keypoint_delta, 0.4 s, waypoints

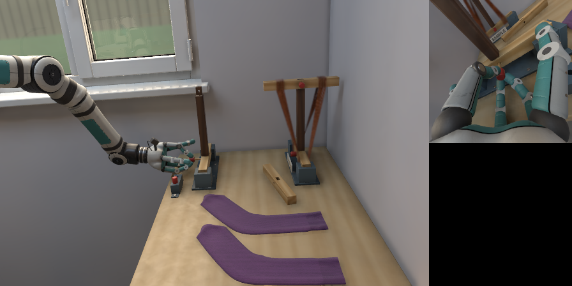R -132 507 1196, 99 16 -5, -16 99 0, 12, tips 0 -12 145, 89 -29 145, 8 12 145, -8 12 145, -97 -32 142. Base. Camera 563, -3 35 93, 100 8 0

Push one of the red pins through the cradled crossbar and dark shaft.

R513499498500505500502496501t500526481i501500500m485479483r516479482l498499498 B500500500
